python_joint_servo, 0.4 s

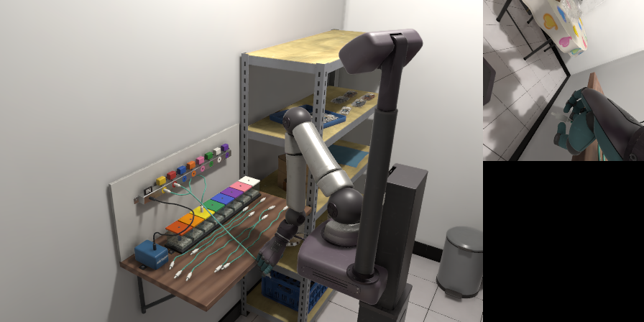R joints 30 58 5 132 -86 -38 -48, 327 25 819, 37 5 -93, -12 99 0, 11, tips 17 29 106, 18 65 108, 6 43 74, -10 40 66, -21 39 59. Torso joints 760. Base. Camera -328 1153 1854, 51 -76 -41, -83 -56 0
arm.servo_j([0.515, 1.012, 0.091, 2.301, -1.493, -0.656, -0.845])
arm.gripper.move(0.011)
arm.move_thumb(0.017, 0.029, 0.106)
arm.move_index(0.018, 0.065, 0.108)
arm.move_middle(0.006, 0.043, 0.074)
arm.move_ring(-0.010, 0.040, 0.066)
arm.move_little(-0.021, 0.039, 0.059)
torso.move(0.760)
base.move(0.000, 0.000, 0.000)

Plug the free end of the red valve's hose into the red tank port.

arm.servo_j([0.515, 1.034, 0.095, 2.289, -1.466, -0.656, -0.877])
arm.gripper.move(0.009)
arm.move_thumb(0.017, 0.031, 0.106)
arm.move_index(0.018, 0.063, 0.108)
arm.move_little(-0.021, 0.039, 0.060)
